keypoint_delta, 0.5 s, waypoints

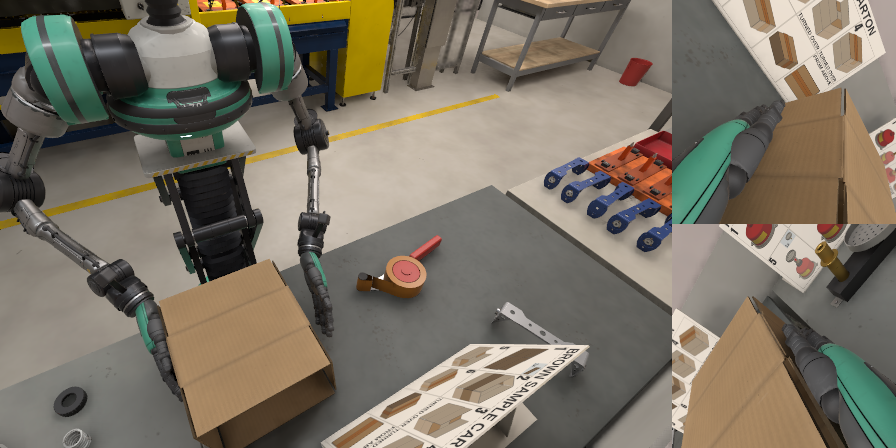R -220 664 335, 98 18 5, -2 39 -92, 29, tips 57 104 74, 27 143 97, 4 153 102, -18 144 98, -41 123 85. L -53 688 430, -60 9 -80, -74 -43 51, 29, tips 56 -104 74, 27 -144 97, 4 -153 101, -18 -145 97, -40 -123 85. Base. Camera 796, 5 70 71, 100 -7 0

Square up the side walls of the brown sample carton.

R495531509502493492504483498t499500500i500500500m500500500r500500500 L490497506504511496509501496t500500500i500500500r500500500l500501500 B500500500
